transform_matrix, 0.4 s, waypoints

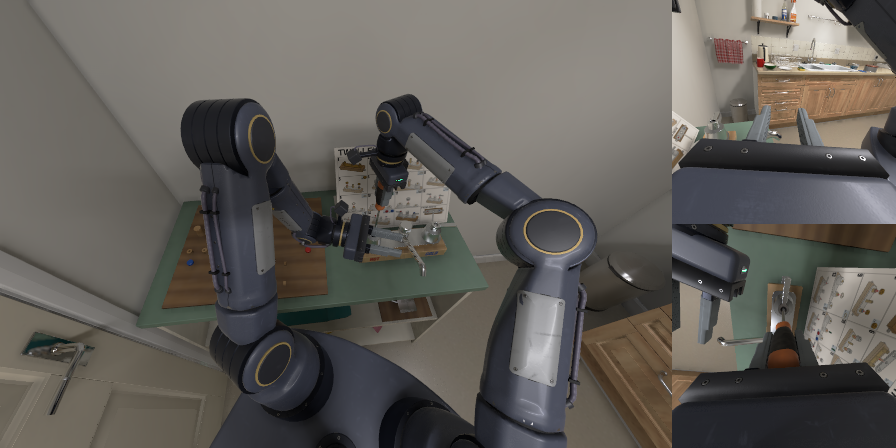R 507 117 1123, 0 -1 -100, 74 67 0, 29. L 392 37 1099, 23 -97 -5, -97 -23 0, 36. Base. Head 25 52. Camera 42 33 1584, 56 26 -79, 43 -90 0
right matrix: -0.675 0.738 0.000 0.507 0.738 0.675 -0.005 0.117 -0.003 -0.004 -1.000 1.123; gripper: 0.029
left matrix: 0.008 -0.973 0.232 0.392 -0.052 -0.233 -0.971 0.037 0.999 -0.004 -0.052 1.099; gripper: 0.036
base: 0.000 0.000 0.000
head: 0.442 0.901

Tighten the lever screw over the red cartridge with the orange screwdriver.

right matrix: -0.982 0.189 -0.002 0.506 0.189 0.982 -0.005 0.118 0.001 -0.006 -1.000 1.119; gripper: 0.000
left matrix: 0.007 -0.973 0.233 0.392 -0.050 -0.233 -0.971 0.038 0.999 -0.005 -0.051 1.099
